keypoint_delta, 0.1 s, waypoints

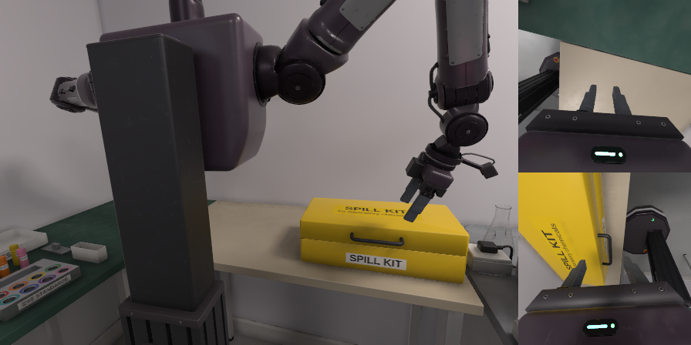R 338 240 617, -28 90 33, -34 22 -91, 70. L -337 317 985, -1 100 0, 21 0 98, 30. Base. Camera 450, -1 22 98, 100 5 0

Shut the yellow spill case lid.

R504497501498501498497499498 L499500499501499501502500501 B500501500
